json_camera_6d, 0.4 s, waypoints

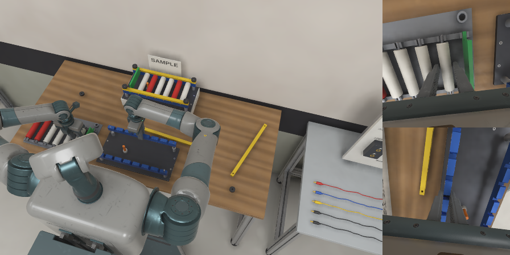R -245 39 1556, -2 52 86, -28 82 -50, 16. L -576 59 1603, -1 52 86, 96 24 -13, 36. Base. Camera 2235, 1 -52 -86
{"right": {"position": [-0.245, 0.039, 1.556], "rotation": [0.961, 0.244, -0.130, -0.276, 0.820, -0.501], "gripper": 0.016}, "left": {"position": [-0.576, 0.059, 1.603], "rotation": [0.276, -0.821, 0.500, 0.961, 0.243, -0.133], "gripper": 0.036}, "base": [0.000, 0.000, 0.000]}

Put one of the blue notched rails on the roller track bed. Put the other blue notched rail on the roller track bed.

{"right": {"position": [-0.246, 0.051, 1.576], "rotation": [0.961, 0.245, -0.131, -0.277, 0.821, -0.500], "gripper": 0.000}, "left": {"position": [-0.576, 0.059, 1.603], "rotation": [0.276, -0.821, 0.500, 0.961, 0.243, -0.133], "gripper": 0.036}, "base": [0.000, 0.000, 0.000]}
